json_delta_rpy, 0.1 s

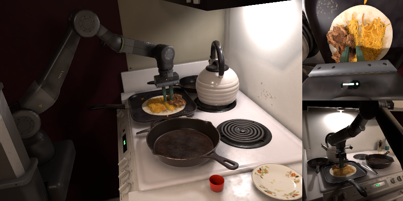R 259 -600 46, 0 0 -100, -10 100 0, 20. Camera -803 -417 557, 90 -8 -43, -14 -98 -10

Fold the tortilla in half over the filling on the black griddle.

{"arm": {"position": {"x": -1.6, "y": 11.3, "z": 6.5}, "grip": 0.22}}
